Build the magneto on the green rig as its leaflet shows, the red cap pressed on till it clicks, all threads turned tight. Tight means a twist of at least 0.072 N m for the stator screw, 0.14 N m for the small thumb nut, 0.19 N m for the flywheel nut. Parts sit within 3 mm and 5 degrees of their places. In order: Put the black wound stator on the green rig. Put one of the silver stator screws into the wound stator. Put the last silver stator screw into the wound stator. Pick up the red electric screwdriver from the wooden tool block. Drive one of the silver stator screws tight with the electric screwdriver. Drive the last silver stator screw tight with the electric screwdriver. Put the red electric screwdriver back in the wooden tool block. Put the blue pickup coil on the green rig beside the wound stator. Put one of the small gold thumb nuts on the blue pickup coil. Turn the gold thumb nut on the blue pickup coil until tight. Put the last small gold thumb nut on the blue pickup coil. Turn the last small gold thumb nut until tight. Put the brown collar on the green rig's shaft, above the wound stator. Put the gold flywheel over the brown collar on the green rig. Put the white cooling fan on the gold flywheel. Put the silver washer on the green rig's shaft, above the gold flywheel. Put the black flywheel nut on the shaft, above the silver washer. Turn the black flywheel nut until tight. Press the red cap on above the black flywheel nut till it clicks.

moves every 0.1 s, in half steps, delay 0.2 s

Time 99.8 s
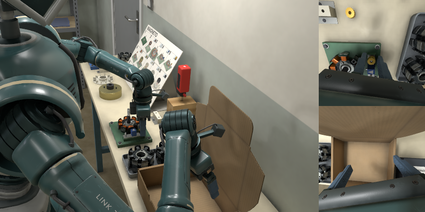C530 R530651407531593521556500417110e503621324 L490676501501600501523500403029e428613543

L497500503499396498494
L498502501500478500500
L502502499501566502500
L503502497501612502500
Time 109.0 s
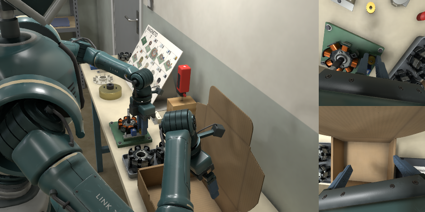C530 R530651407531593521556500417110e503621324 L490676501502600501541500409019e428614543

L498500496501604502510
L499500498500522500500
L501500502500432500500
L500500504500388500500
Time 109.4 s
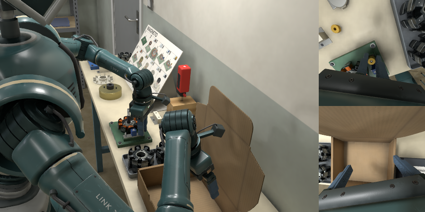C530 R530651407531593521556500417110e503621324 L490677500502600501459501409020e429611544

L501500506499380498500e493508499
L498500505499380498492
L498500505500380500500
L497500503498380501500
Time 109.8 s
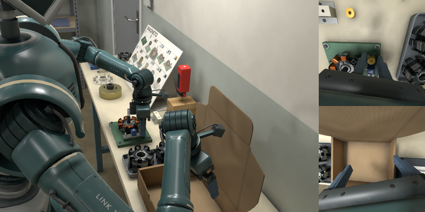C530 R530651407531593521556500417110e503621324 L490677501502600501524500403029e428613543

L496500502497396499494
L498500501500478500500
L502500499503568501500
L503500497503612501500e511480506
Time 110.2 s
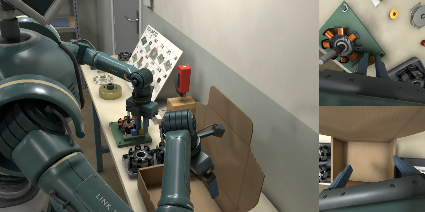C530 R530651407531593521556500417110e503621324 L490676502502600500588498453019e426616543

L503500497500620500500
L502500495500620500500
L500500496501620502500
L499500494501620502500
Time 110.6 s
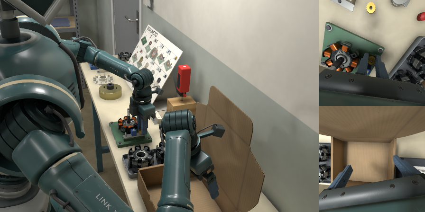C530 R530651407531593521556500417110e503621324 L490676501502600501541500409019e428613543

L498500496500604500510
L499500498500522500500
L501500502500434500500
L502500504500390500500
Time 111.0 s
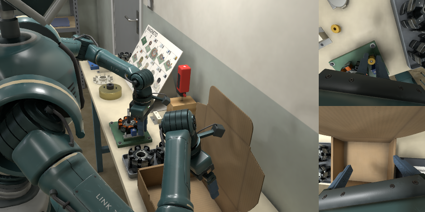C530 R530651407531593521556500417110e503621324 L490677500502600500459501409024e429611544

L501500506499380498500
L498500505499380498492e491506500
L496500506500380500500
L497500503498380501500
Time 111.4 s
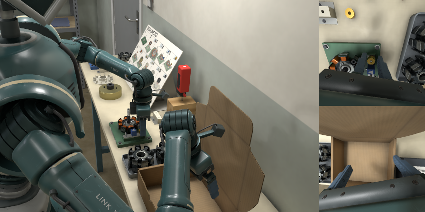C530 R530651407531593521556500417110e503621324 L490676501502600501523500403029e428613543

L496500502498396501494
L500500500500478500500
L502500499502566499500
L503500497502612499500
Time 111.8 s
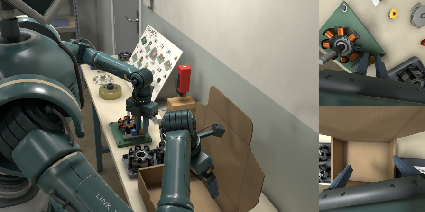C530 R530651407531593521556500417110e502620324 L490676502501600500588499453020e426615543

L503500497501620502500
L502500495501620502500
L500500496500620500500e511482504
L500500496500622500500
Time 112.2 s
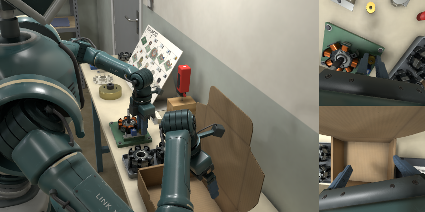C530 R530651407531593521556500417110e503620324 L490676501502600501541500409019e428614543

L498500496500604500510
L499500498500522500500
L501500502500432500500
L502500504500388500500
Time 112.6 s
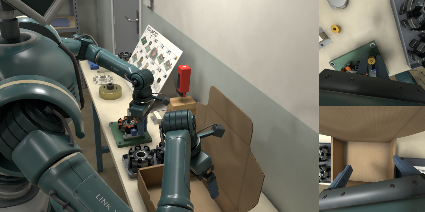C530 R530651407531593521556500417110e503621324 L490677500501600500459501409023e429611544

L501500506500380500500
L498500505499380498492
L498500505499380498500e491506500
L497500503500380500500
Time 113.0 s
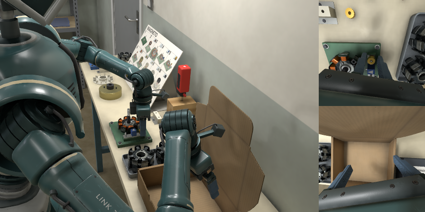C530 R530651407531593521556500417110e503621324 L490676501501600500523500403029e428613543

L497500503500388500500
L496500502500428500500
L498500501
L500500500500496500500
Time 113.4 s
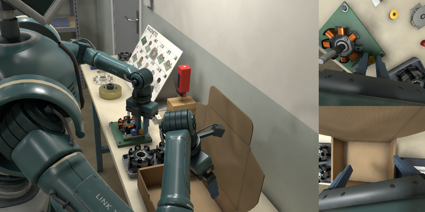C530 R530651407531593521556500417110e503621324 L490676502502600501589499455021e427615543

hold
L500500500500508500488
L502500499498550501500
L503502497498594501500
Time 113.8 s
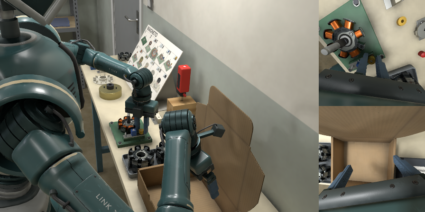C530 R530651407531593521556500417110e503621324 L490676502502600501594499466021e426616543

L503502497500616500500
L502500495500620500500
L502500495500620500500
L500500496500620500500e509482505
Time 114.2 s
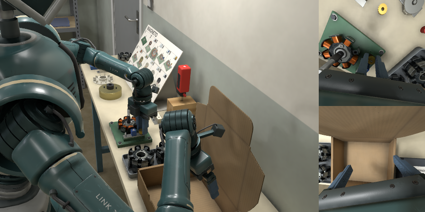C530 R530651407531593521556500417110e503621324 L490676501501600500560499420019e427614543

L499500494500620500500
L498500496502604499510
L499500498500522500500
L502500504500434500500
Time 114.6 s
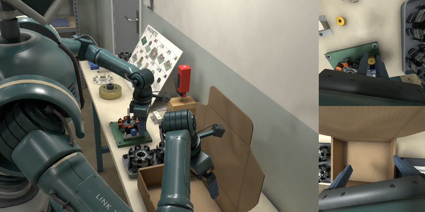C530 R530651407531593521556500417110e503621324 L490676500501600500476500403019e429611544

L502500505500388500500
L500500504500380500500
L498500505500380500492
L497500503500380500500e493508499
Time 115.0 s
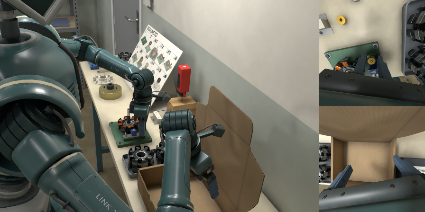C530 R530651407531593521556500417110e503621324 L490677501501600500501500400029e429612543

L497500503500378500500
L497500503500396500488
L498500501500478500500
L501500497500568500500
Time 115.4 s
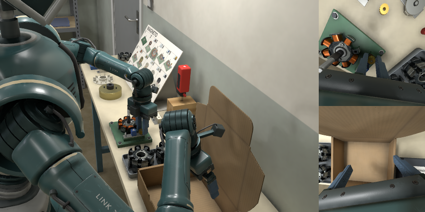C530 R530651407531593521556500417110e503621324 L490676501501600500579499438021e427615543

L503500497500612500500
L502500495500620500500
L502500495500620500500
L500500496500620500500e511482504
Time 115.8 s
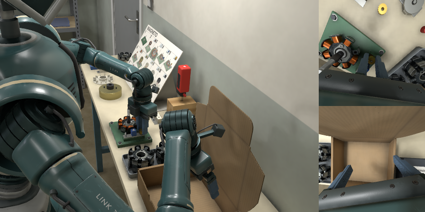C530 R530651407531593521556500417110e503621324 L490676501501600500560499420019e427614543

L499500494500620500500
L498500496500604500510
L499500498500522500503
L501500502500434500500
